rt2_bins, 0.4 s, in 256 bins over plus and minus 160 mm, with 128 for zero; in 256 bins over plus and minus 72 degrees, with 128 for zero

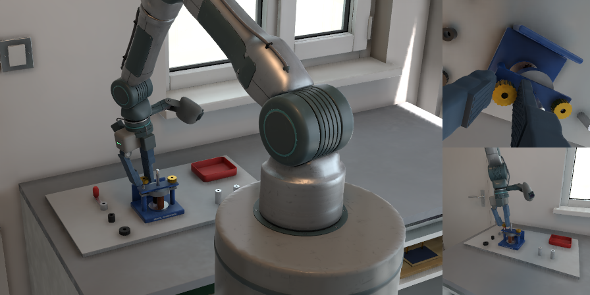R 611 69 120, 3 -14 -99, 18 -97 14, 22. Base. Camera -915 680 977, 80 -43 -43, -47 -88 1

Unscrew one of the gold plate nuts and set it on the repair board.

0 123 150 135 128 128 79 218 128 128 128
